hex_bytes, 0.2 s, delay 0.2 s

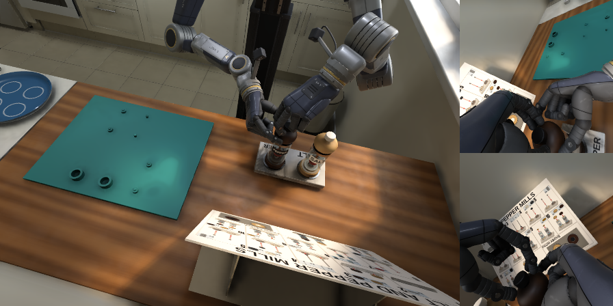R 174 460 396, 81 21 -55, -56 0 -83, 33, tips 15 14 124, 15 80 125, 6 45 62, -10 43 55, -22 42 51. L 178 430 393, 1 100 0, 87 -1 50, 29, tips 15 -25 124, 24 -68 125, 7 -69 125, -10 -40 65, -22 -40 58. Base. Camera 1463, 6 82 57, 100 -7 0

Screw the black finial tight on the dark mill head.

800800800800800800CE88008008008008008008008008008008008008008008007F88048028018042BDB3C80080080080080080080080080080080080080C80280E800800800
